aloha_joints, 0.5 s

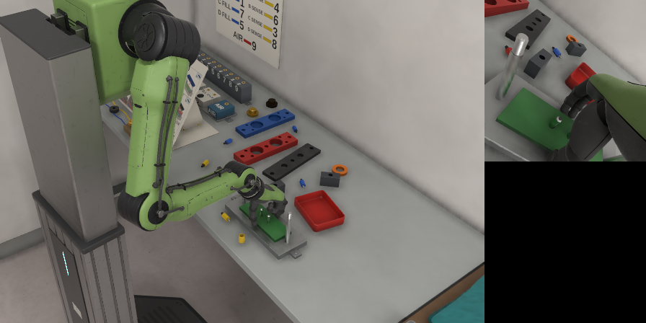R joints -27 11 109 -45 14, 323 -223 35, -1 -2 -100, 99 -11 0, 59, tips 15 8 125, 23 82 125, 6 82 126, -10 43 55. Torso joints 870. Base. Camera -503 -1017 1085, 54 59 -60, 75 -67 2
[-0.476, 0.189, 1.899, -0.792, 0.246, 0.61, 0.015, 0.008, 0.125, 0.023, 0.082, 0.125, 0.006, 0.082, 0.126, -0.010, 0.043, 0.055, 0.870, 0.000, 0.000, 0.000]

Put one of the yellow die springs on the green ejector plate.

[-0.491, 0.204, 1.967, -0.846, 0.260, 0.48, 0.015, 0.016, 0.125, 0.023, 0.076, 0.126, 0.006, 0.076, 0.126, -0.010, 0.040, 0.066, 0.870, 0.000, 0.000, 0.000]
